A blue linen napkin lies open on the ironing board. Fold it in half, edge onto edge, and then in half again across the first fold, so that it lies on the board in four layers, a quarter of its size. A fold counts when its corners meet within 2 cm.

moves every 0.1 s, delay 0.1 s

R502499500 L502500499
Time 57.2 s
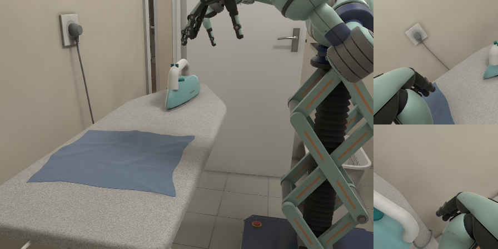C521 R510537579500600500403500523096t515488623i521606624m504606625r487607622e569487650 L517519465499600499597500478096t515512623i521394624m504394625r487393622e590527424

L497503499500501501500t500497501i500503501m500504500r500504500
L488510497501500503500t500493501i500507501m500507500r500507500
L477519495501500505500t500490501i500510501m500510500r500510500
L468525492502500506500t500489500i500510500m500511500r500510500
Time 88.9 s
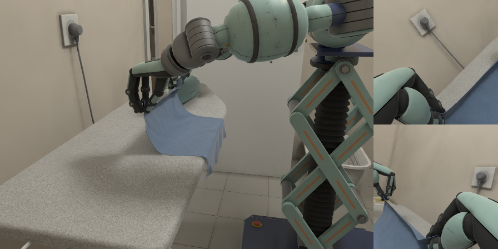C521 R491559497475575439423446467000t515540625i522550626m505548626r488547622e562529607 L475556432473595519578533446000t516460625i522449626m503454625r488453622e587507423

R535514491504496513500 L539518490510502514500e528530495
R534516492505496513500 L537520491511503513500e524537499
R533516493505496513500 L536522492511503514500e522546504
R532520493505496513500 L536526492511503514500e518553510
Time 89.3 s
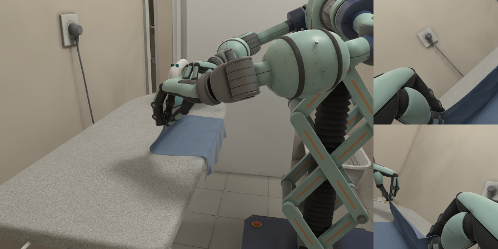C521 R504565493465573441435436459000t515540625i522550626m505548626r488547622e566542609 L488562428457584532568554450000t516460625i522449626m503454625r488453622e602521420

R531519493504496513500 L532521494510503514500e511553516
R529519494504496512500e514523499 L529521494510503513500e504551520
R525517495503497510500e512519499 L524519496508502511500e498543520
R519513496502498508500 L519515497507502508500e493533517
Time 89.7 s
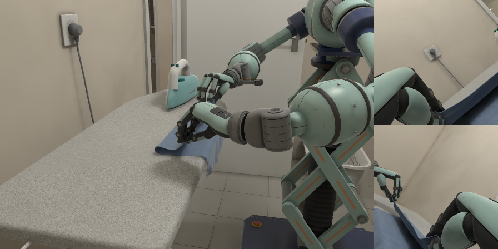C521 R515573490455569443450428452000t514540625i522550626m505548626r488547622e572553609 L500572425443569545554573457000t516460625i522449626m503454625r488453622e611543425

R512507498502499505500 L512507498e491518511
R505502499501499502500 L507502499502501502500e491507505
R502497500 Le491500502
L503500500500500500500
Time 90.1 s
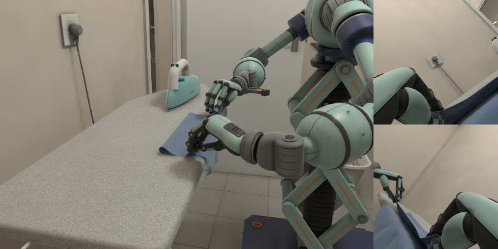C521 R520577489451567444457426449000t514540625i522550626m505548626r488547622e574557609 L504576424439561550548579461000t516460625i522449626m503454625r488453622e612552429

hold
hold
R503505503 L505501506e496508505
R504510505 L507505512e499515509
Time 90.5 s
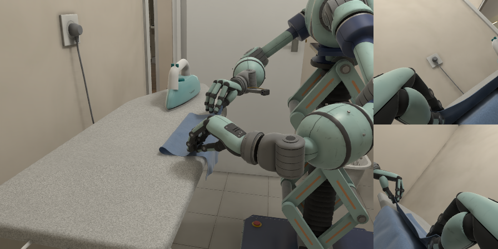C521 R520577489451567444457426449000t514540625i522550626m505548626r488547622e574557609 L504576424439561550548579461000t516460625i522449626m503454625r488453622e612552429

R504512505 L507510513e497518512
R504510502 L504511510e492517512
R503507501 L503509505
R501504500 L501506502
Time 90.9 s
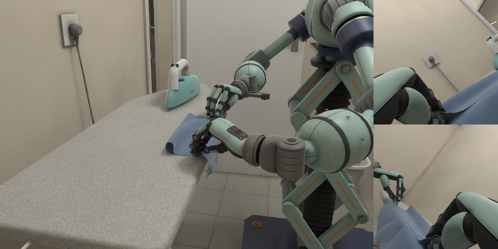C521 R521581491451567444457426449000t514540625i522550626m505548626r488547622e577561610 L506579428438562549548579461000t515460625i522449626m503454625r488453622e614559434

R498503500 L498502501
R495503501 L495502502
R491502502 L491502503
R489502503 L488502503
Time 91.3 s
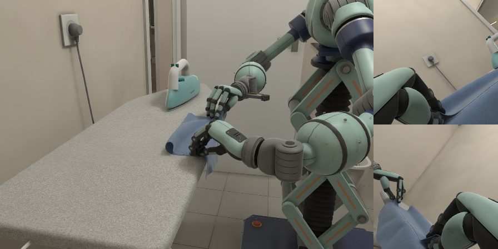C521 R520582491451566443457425449000t515541625i522550626m505548626r488547622e577561610 L505580429438561549548579461000t515460625i522449626m503454625r488453622e613560434

R489502503 L488502503
R490501502 L490501503
R493497501 L494496502
R497492500 L498491500
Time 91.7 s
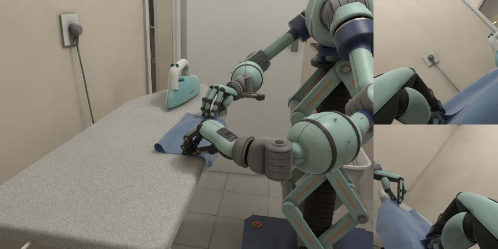C521 R516582492451567443457425449000t515541625i522550626m505548626r488547622e577560610 L500580430438561550548579461000t515460625i522449626m503454625r488453622e609560435

R501486498 L501487496
R505484497 L504486493
R509487495 L509489490
R511493494 L512493489
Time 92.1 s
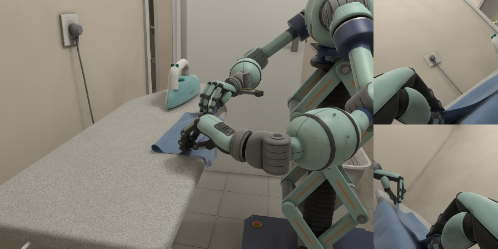C521 R516578492451567444456426449000t514540625i522550626m505548626r488547622e574557610 L500576429439562549548579461000t515460625i522449626m503454625r488453622e609558434

R512498494 L514498491
R511501496e500500498 L513500493
R509501498 L511501496
R507499499 L509501498e493505504
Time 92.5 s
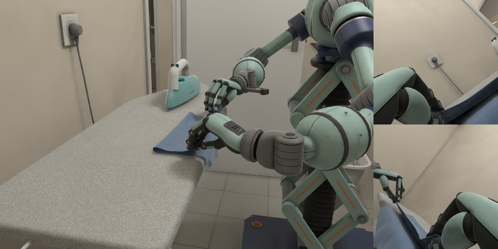C521 R520577490451567444456426449000t514540625i522550626m505548626r488547622e574557609 L504575425439562549548579461000t515460625i522449626m503454625r488453622e612557433

R505500499
hold
L501499500
hold
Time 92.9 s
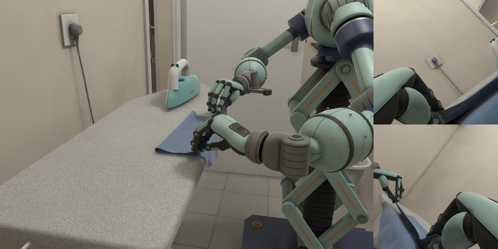C521 R521577489451567444456426449000t514540625i522550626m505548626r488547622e575557609 L506576424439562549548579461000t515460625i522449626m503454625r488453622e613559434

hold
hold
L502499500
R502498501 L503499500
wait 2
